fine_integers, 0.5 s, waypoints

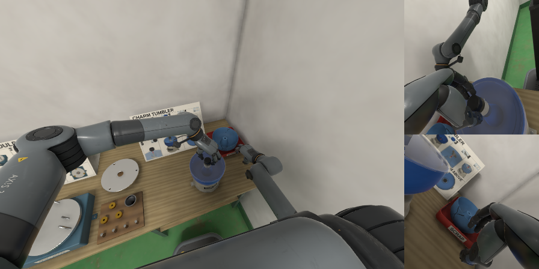R 468 -336 117, 30 -8 -95, 94 17 28, 46, tips 17 15 123, 26 78 124, 6 78 124, -13 40 67. L 439 -126 219, -1 0 -100, 58 81 0, 37, tips 16 -20 124, 26 -74 125, 6 -74 125, -13 -40 63. Base. Head -14 49. Camera 126 -20 771, 64 -16 -75, -25 -97 0
46847,-33595,11674,18493,21656,1944,4625,1666,1502,12339,2636,7767,12427,560,7787,12427,-1311,4034,6688,43943,-12613,21899,-9586,-29848,13,3748,1647,-2017,12382,2597,-7383,12504,560,-7448,12488,-1318,-4016,6303,0,0,0,-2507,8484

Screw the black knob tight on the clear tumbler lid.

46829,-33576,11694,18490,21654,1938,4632,1655,1487,12340,2669,7767,12426,560,7715,12427,-1327,4024,6623,43942,-12579,21920,-9610,-29843,33,1122,1804,-4062,11947,2463,-5931,12285,560,-6103,12234,-1308,-3994,6466,3,0,-4,-2503,8485
